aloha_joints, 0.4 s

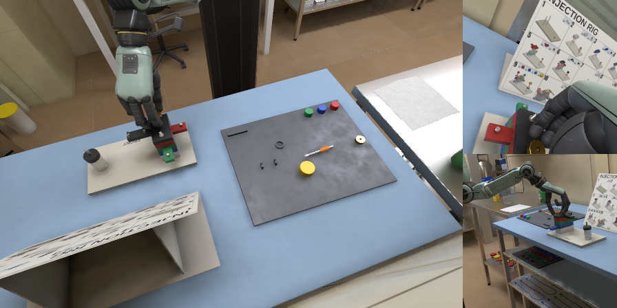R joints 12 1 108 12 -74 -19, 570 -48 134, 0 -1 -100, 99 12 0, 29, tips 20 32 149, 31 80 150, 8 80 150, -14 49 79. Torso joints 839. Base. Camera 936 246 600, -51 -14 -85, -20 98 -4
[0.215, 0.017, 1.890, 0.201, -1.296, -0.331, 0.25, 0.020, 0.032, 0.149, 0.031, 0.080, 0.150, 0.008, 0.080, 0.150, -0.014, 0.049, 0.079, 0.839, 0.000, 0.000, 0.000]

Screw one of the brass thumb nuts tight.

[0.334, 0.138, 1.743, 0.532, -1.506, -0.927, 0.25, 0.020, 0.032, 0.148, 0.032, 0.080, 0.150, 0.008, 0.081, 0.150, -0.014, 0.049, 0.080, 0.839, 0.000, 0.000, 0.000]
